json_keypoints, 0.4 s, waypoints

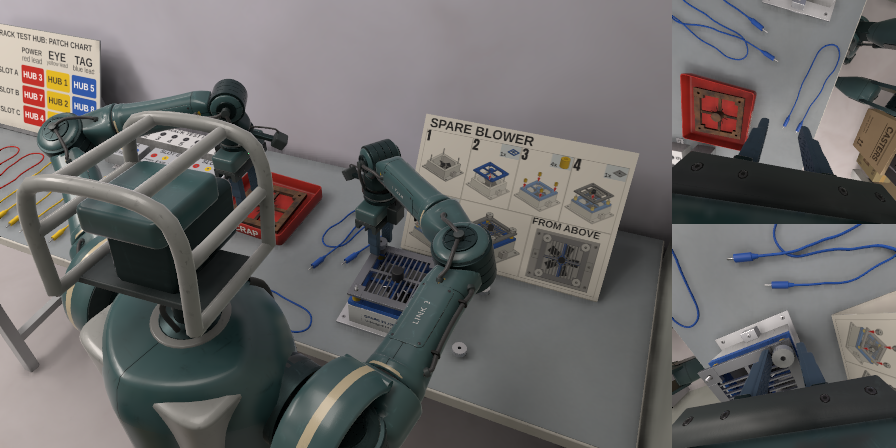R 509 56 107, -1 1 -100, 100 6 -1, 35. L 379 279 223, 1 0 -100, -98 -22 0, 42. Base. Camera -224 -486 968, 56 50 -66, 62 -78 -7
{"right": {"points": [510.3, 54.9, 226.9, 482.0, 54.4, 107.0, 536.9, 57.9, 106.7]}, "left": {"points": [378.0, 279.5, 343.1, 348.4, 272.6, 222.9, 408.8, 286.0, 223.2]}, "base": [0.0, 0.0, 0.000]}

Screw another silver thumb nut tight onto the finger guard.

{"right": {"points": [509.3, 55.0, 227.3, 492.6, 34.7, 107.0, 526.6, 78.0, 107.6]}, "left": {"points": [377.5, 279.6, 343.2, 348.1, 272.8, 223.0, 408.6, 286.0, 223.4]}, "base": [-0.1, 0.0, 0.000]}
